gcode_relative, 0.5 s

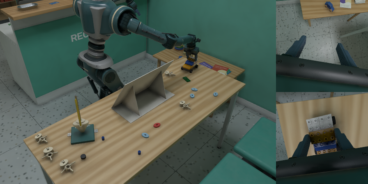R 606 -390 91, 33 4 -94, 13 -99 0, 63. L 615 262 306, 49 -20 -85, -37 -93 1, 78. Base. Camera -883 -1320 1006, 55 58 -59, 72 -69 0

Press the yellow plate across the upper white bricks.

T1 G91 G1 X0.0 Y0.2 Z21.8 A-0.3 B-1.2 C0.5 S52.7
